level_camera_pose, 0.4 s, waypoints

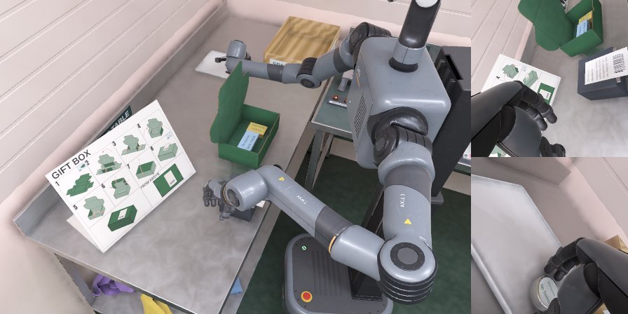R 28 1078 1513, 17 98 4, 8 -5 100, 56, tips 16 10 123, 27 83 125, 6 83 125, -16 83 121. L -44 887 620, -25 96 -9, 31 -1 -95, 31, tips 17 -23 124, 26 -70 125, 6 -70 124, -15 -70 121. Base. Camera 1099, 0 74 67, 100 0 0
R507770628517598504508495600056t500500500i500500500m500500500r500500500 L489722405475596491531499405031t500500500i500500500m500500500r500500500 B500500500

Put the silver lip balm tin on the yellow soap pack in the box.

R507770628517598504508495600039t501510500i499490500m500489500r501490500 L489722405475597491531499405031i500501500r500499500
